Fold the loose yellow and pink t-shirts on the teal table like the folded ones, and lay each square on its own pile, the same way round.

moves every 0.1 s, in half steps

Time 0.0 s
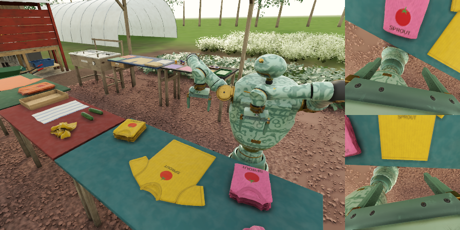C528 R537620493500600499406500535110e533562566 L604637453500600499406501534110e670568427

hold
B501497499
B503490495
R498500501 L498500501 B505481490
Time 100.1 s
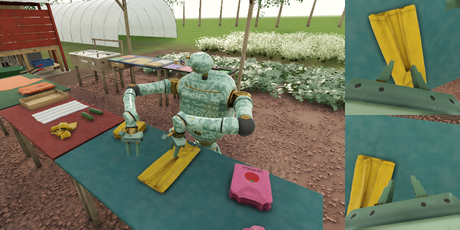C528 R442667446502594465401507513044e430606537 L498664443481598508460485591045e578606422

R518498488502464499500 L496498447498528508500
R516500488502464499500 L488498453495528509500
R516498488500464500500 L482500458495528509500
R516498486500464500500 L480500459497530510500
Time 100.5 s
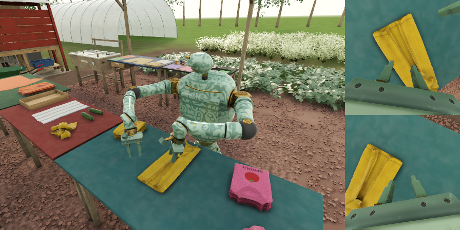C528 R446667443512594468401508485044e432609534 L496664433477597511482485597045e581611421

R517502484500464500500 L478500461497532510500
R516502479498464499500 L478504461495534509500
R516502479498464499500 L475504462497534510500
R515502477498466499500 L475506462497534512500
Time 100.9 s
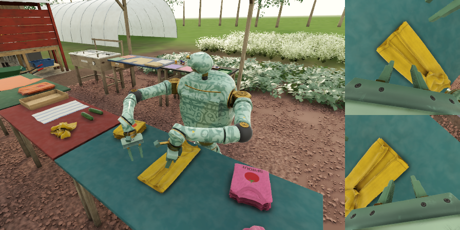C528 R449667439521594472409508459044e435612528 L490665424474595517508485599045e577615423

R515504475497466497500 L476508460497534512500
R515506475497466497500 L475508462497534512500
R513506475494466498500 L476510465497534512500
R514506473494466500500 L477514463494534513500
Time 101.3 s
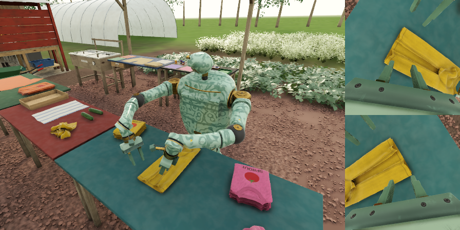C528 R452669433530592475423508437044e441616520 L485668416471593523535488593045e571619425

R514510473494466498500 L475518462496534514500
R514516473494466498500 L475524462496532514500
R513520475492470498500 L476532467496530514500
R511534484494480498500 L485546477495522509500
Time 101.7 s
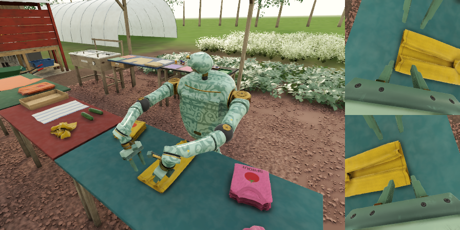C528 R455673427537591479440506420044e450619510 L480675408469591529557493582045e559622432

R504546493496490499500 L492556490496512505500
R501542496 L495548495
R501532498 L497534497
R502516501499500502500 L500516500
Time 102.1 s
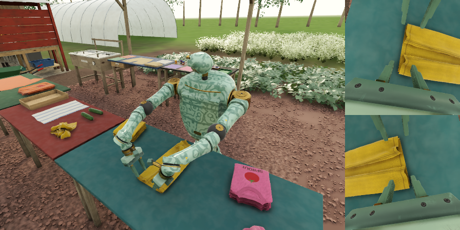C528 R455682426538590479442505418044e455624507 L480684408469590529560494580045e552625437

hold
R499498502
L500498500
hold
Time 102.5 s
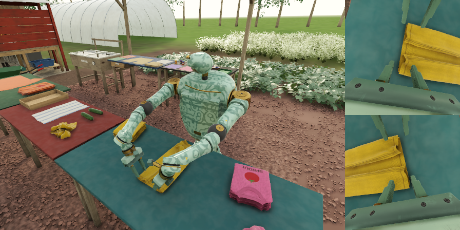C528 R455682427537590479442505418044e455624507 L480684407469591529559495580045e553625437

hold
hold
hold
R502498501
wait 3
R500500500 L500500500500498500500
R500504500500504500500 L502504501500496500500
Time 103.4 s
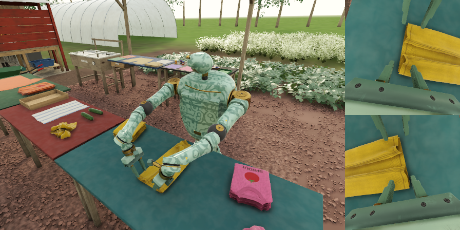C528 R455682426537590479442505418044e455624507 L480684407469591529559495581045e553625437

R500508500500506500500 L502510501500494500500
R499510502500506500500 L502510501500494500500
R499512502500506500500 L503510503500494500500
R500512500500506500500 L503510503500494500500
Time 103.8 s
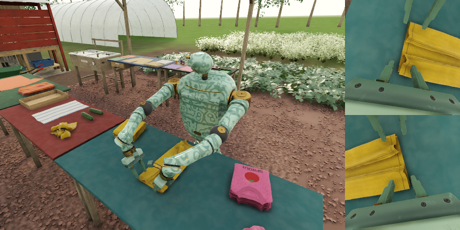C528 R455684426536590477439505421044e454625508 L480687407467591527555495583045e555627435

R500510500500506500500 L504510501500494500500
R500510500500506500500e495498505 L502510501500492500500
R498510501500508500500e493498504 L502510501500492500500
R498508501500506500500 L502510501500494500500
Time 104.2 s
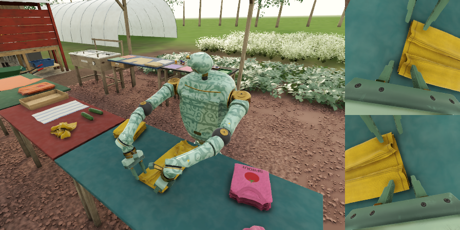C528 R454687426535590476435505424044e454626509 L480689407466591525551495586045e558630434

R500508500500506500500 L502508501499494502500
R500510500500506500500 L501508502499494502500
R500510500 L502510501
R499510502 L502510501
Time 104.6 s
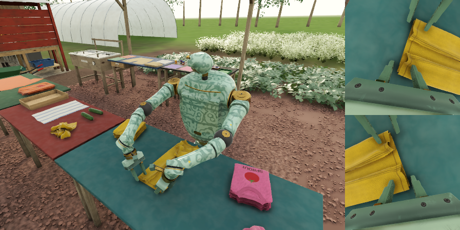C528 R454689426534590475432505427044e454627509 L481692407465590524547495588045e560631434

R502508501 L499508502
R502508501 L500508500
R502508501 L502508501
R499510502 L502508501
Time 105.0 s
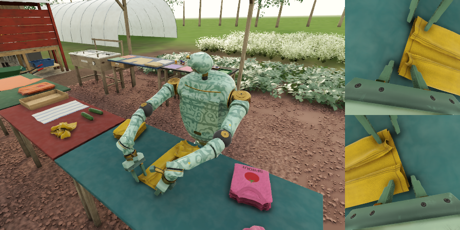C528 R454691426534590475432505427044e455628509 L481694407465590524547495588045e559632434

R499510502 L500508500
R502498501 L500498500
hold
R500500500
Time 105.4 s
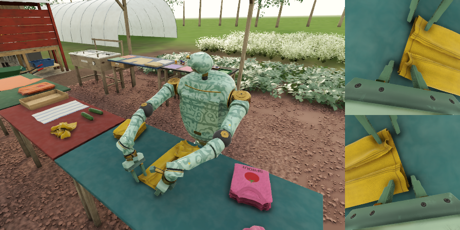C528 R454691426534590475432505427044e455628509 L481694407465590524547495588045e559632434

hold
hold
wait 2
R499502502 L502502501
R500504500 L502504501
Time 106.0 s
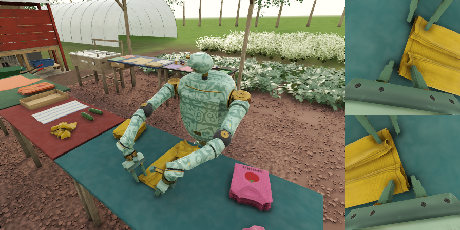C528 R454691426534590475432505427044e455628509 L481694407465590524547495588045e559632434

R502504501 L500506500
L500508500
hold
R500506500
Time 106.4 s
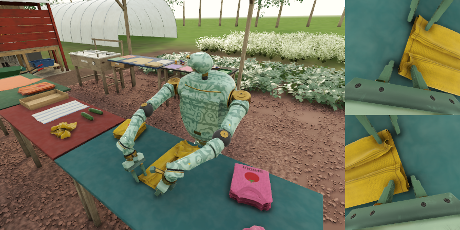C528 R454691426534590475432505427044e455628509 L481694407464590524547495588045e559633435

hold
R501506502500500500494 L500506500498500499494
L501506502
R503506503499500502491 L503506505498500499494
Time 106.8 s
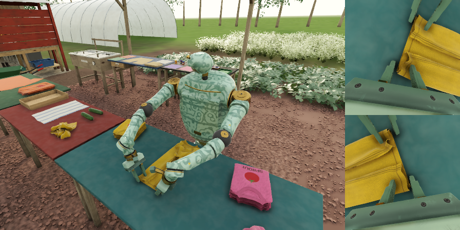C528 R454691426535590474432506427038e455629509 L481694408464590524547495588039e559633435

R503506505 L503508505
R505506505500500500495 L503508505501500498495
R505506505 L504508507
R503506503500500500494 L505508505498500499495
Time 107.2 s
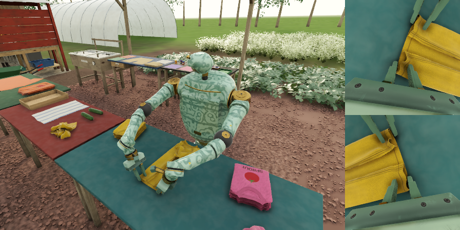C528 R455691427535590474432505427028e452629511 L481694409465590524547495588028e561633434

R505506505 L504508507
R505506505501500502495 L505508505500502500494
R505506505 L504508507
R505506505500500500494 L503508505500500500495
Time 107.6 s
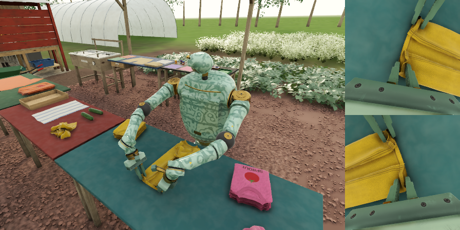C528 R456691428534590474432505427017e451629512 L482694410464590524548495588017e563634433

R505506505 L504508507
R505506505500500500497 L504508507499500498496
R505506505 L505508505
R505506505 L505508505
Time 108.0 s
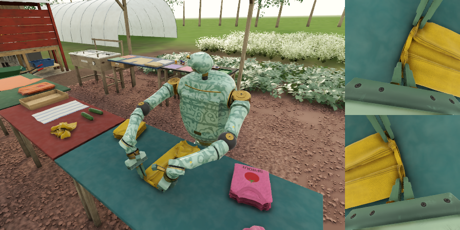C528 R457691429534590474432505427008e449629514 L483694411465591523547496588007e565635432

R504506507 L504506507
R504506507 L504506507
L503508505500500500495
hold
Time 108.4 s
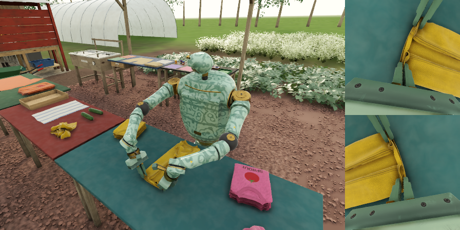C528 R457691430534590474432505427008e448629515 L483694412464590523547496588004e566635431

hold
R501508502
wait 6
R501506502 L503506503
R501502502502498501500 L503502503501502498500
R503494503 L503494503
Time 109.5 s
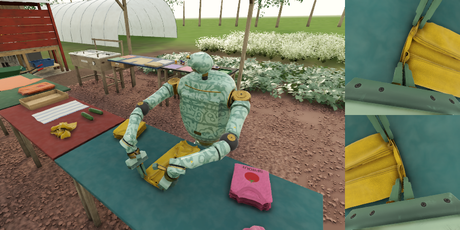C528 R458691430534590474432505427008e448629515 L483694412464590524548496588004e567635431

R505482505499498502495 L505482505500502500500
R506472508 L506472508500504500500
R507466512498496501500 L509466513498504499500
R511462513498494501500 L510462515498504501500
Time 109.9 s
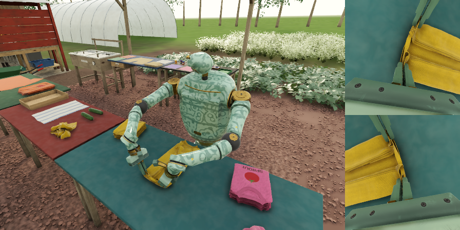C528 R459686431534590474433504426004e445626518 L484689413465591524549496587004e570633429

R512462516498496501500 L512464518498504501500
R514464518498496501500 L515466521498504501500
R515466521498496501500 L517466523498504501500
R517468523498496501500 L517466523498504501500
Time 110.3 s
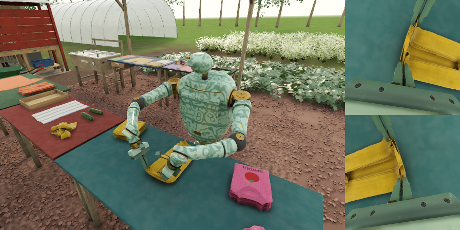C528 R462678435533590473435501424004e440622522 L487681417464591523552499586004e576631426

R517468523498496501500 L517468523498504501500
R517468523498496501500 L518470524497504503500
R518470524498496501500 L518472526497504503500
R518472526497496503500e484478522 L518472526498504501500
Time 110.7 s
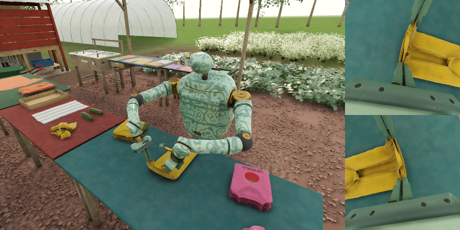C528 R465672440533590472437498422004e436619527 L491675422463590521554502584004e582629424

R520472526e485478523 L520474526498504501500
R519474528498498501500e486482521 L521474529498504501500
R520476526496498501500 L521474529498502501500
R521478529498498501500 L521476529498502501500
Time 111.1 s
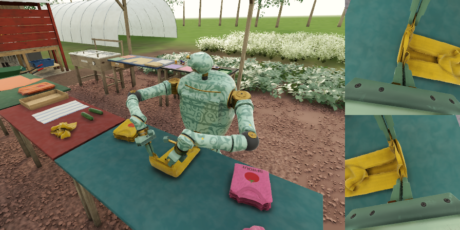C528 R469666446531590470439495421004e433615532 L495669428462590520555505583004e587627422

R521476529498498501500 L521478529
R521476529498498501500 L521480529498502501500
R521478529498498501500 L521480531
R521480531497498503500 L523480531498502501500
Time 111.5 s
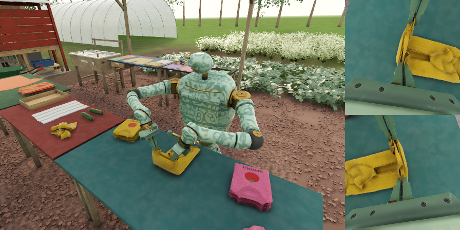C528 R474661452530590469440493421004e430612537 L499665434461590519556507583004e592625421

R519484528 L521484529498502501500
R518486524 L518488524
R514490518498500501500 L514490518499500502500
R509494513 L509492513
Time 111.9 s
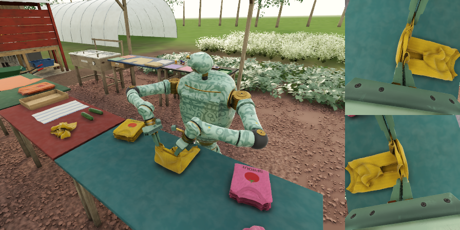C528 R477659457529590467440491421004e429610540 L503662439460590518556509582004e596623420

R504496507 L504496507
R501498502
L500500500498502499500
hold
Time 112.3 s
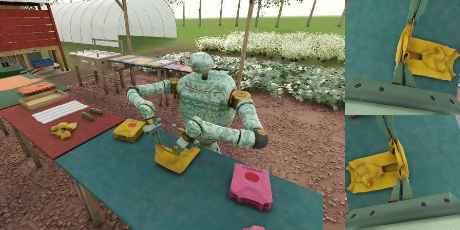C528 R478658458529590467440490421004e429610541 L503661440460590517557509582004e596623420

hold
hold
B495500500
B482500500
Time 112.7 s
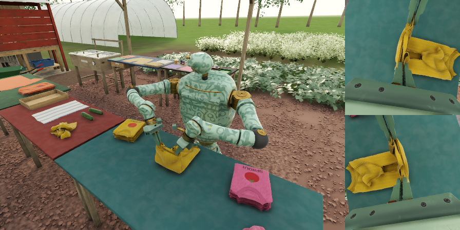C528 R478659459529590467440491420004e429610541 L504662441461590518557509582004e596623421

B466500500
B455500500
B450500500
B454500500
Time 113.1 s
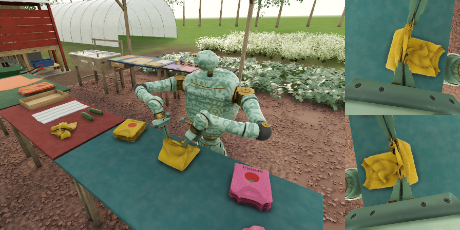C528 R490658475529590467440490421004e439610555 L516661457460590517557510582004e607623435

B465500500
B481500500
L499502498
hold
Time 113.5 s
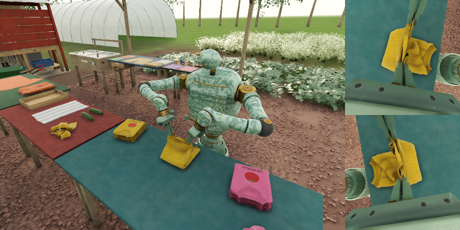C528 R494658481529590467440490421004e445610564 L520661463460590517557510582004e613623443

hold
hold
hold
hold
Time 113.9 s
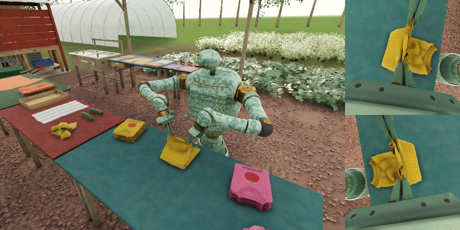C528 R494658481529590467440490421004e445610563 L520661463460590517557510582004e612623443

hold
hold
R505500505 L505500505
R508504508498500501500 L508504508498500501500
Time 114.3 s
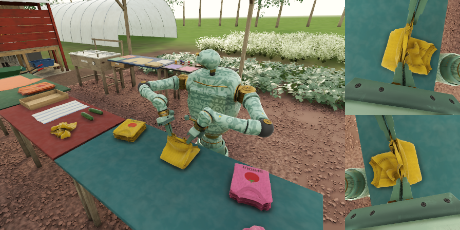C528 R495659481529590467440490421004e445610563 L520662463460590517557510582004e613623443

R511510513497500503500 L511510511495498503500
R514514516495502503500 L514514516495498503500
R517518521495502505500 L518518519495498503500
R518520524495500505500 L519520522495498505500
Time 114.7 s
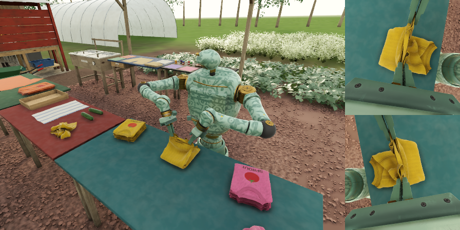C528 R498662485526589464440486422004e444611566 L524665467458590513555514582004e616625443

R518522524495500505500 L519520522495498505500
R519522522495502505500 L519522522495498505500
R519522522493502504500 L517522521495500505500
R519524522493502504500 L517524521495498505500
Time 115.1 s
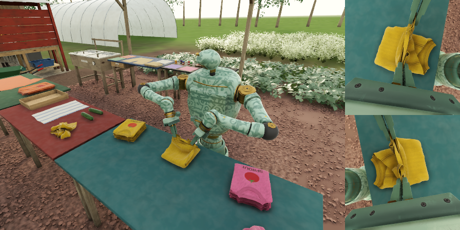C528 R502668490522588459439480423004e444614568 L527670471454588509554520582004e620629444

R517526521495502505500 L518524519493498504500
R517526521495502505500 L516524519493498504500
R517526521493502504500 L516526519493498504500
R516526519493502504500 L516526519493498504500
